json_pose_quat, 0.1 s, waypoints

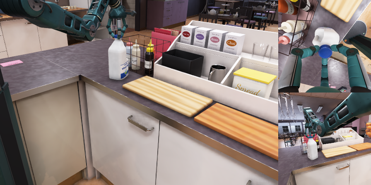R 400 495 1148, 0 1 -100, -82 -57 -1, 35, tips 0 -25 152, 24 14 152, -22 13 152. Camera 313 -793 1430, 15 88 -44, 99 -15 2
{"arm": {"position": [0.400, 0.495, 1.148], "rotation": [0.004, -0.886, 0.464, 0.001], "gripper": 0.035, "thumb": [0.000, -0.025, 0.152], "index": [0.024, 0.014, 0.152], "middle": [-0.022, 0.013, 0.152]}}

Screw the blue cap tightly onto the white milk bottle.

{"arm": {"position": [0.400, 0.495, 1.144], "rotation": [-0.002, -0.645, 0.764, 0.000], "gripper": 0.021, "thumb": [0.000, -0.017, 0.149], "index": [0.013, 0.006, 0.148], "middle": [-0.012, 0.007, 0.148]}}
